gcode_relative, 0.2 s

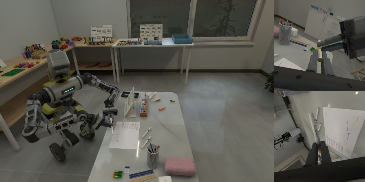R 552 5 190, 47 65 -60, -48 -38 -79, 10. L 518 41 189, 74 -66 -13, -64 -76 12, 10. Base. Camera 1214 -544 919, -53 69 -49, 80 59 -4

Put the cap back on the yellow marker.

T1 G91 G1 X-5.8 Y4.4 Z0.8 A0.0 B0.0 C0.0 S0.0
T2 G91 G1 X5.3 Y-4.4 Z-1.4 A0.0 B0.0 C-0.2 S0.4
